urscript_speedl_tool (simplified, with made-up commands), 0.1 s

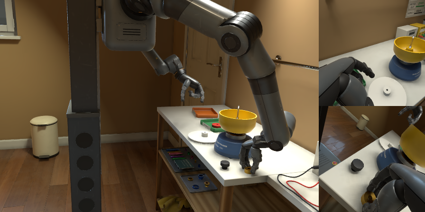R 341 467 946, 0 100 0, -35 0 94, 23, tips 17 27 123, 25 68 125, 6 66 124, -14 43 57. L 170 319 1356, -4 84 -54, -100 -7 -5, 51, tips 17 0 124, 28 -92 125, 6 -44 75, -13 -41 66. Base. Camera 1248, 1 25 97, 100 -3 0

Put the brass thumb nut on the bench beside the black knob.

right: speedl(in_tool([-0.003, -0.001, 0.015, 0.00, 0.00, 0.00]), a=5)
right: rq_move(234)
right: set_thumb([0.000, 0.000, 0.000])
right: set_index([0.000, 0.000, 0.000])
right: set_middle([0.000, 0.000, 0.000])
right: set_ring([0.000, 0.000, 0.000])
left: speedl(in_tool([0.000, 0.000, 0.000, 0.00, 0.00, 0.00]), a=5)
left: rq_move(119)
left: set_thumb([0.000, 0.000, 0.000])
left: set_index([0.000, 0.000, 0.000])
left: set_middle([0.000, 0.000, 0.000])
left: set_ring([0.000, 0.000, 0.000])
set_base([0.000, 0.000, 0.00])
